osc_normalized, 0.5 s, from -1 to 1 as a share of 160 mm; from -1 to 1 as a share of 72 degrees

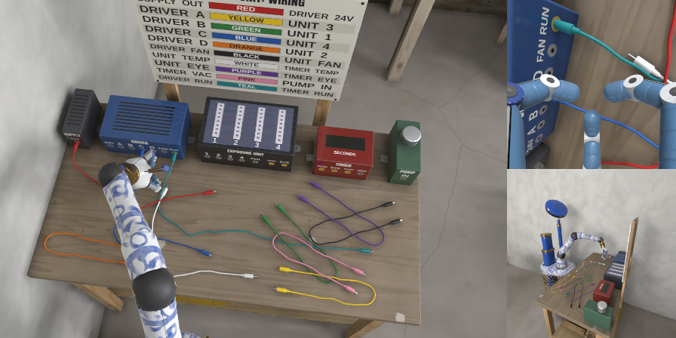R 650 183 82, 47 -12 -87, -84 24 -49, 27, tips 0 -21 133, 19 11 133, -18 11 133. Base. Camera 62 -193 1478, 41 5 -91, 12 -99 0

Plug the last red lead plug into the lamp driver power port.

[-0.105, -0.578, -0.057, 0.020, 0.045, -0.491, 0.62, 0.000, 0.000, 0.000, 0.000, 0.000, 0.000, 0.000, 0.000, 0.000, 0.000, 0.000, 0.000]
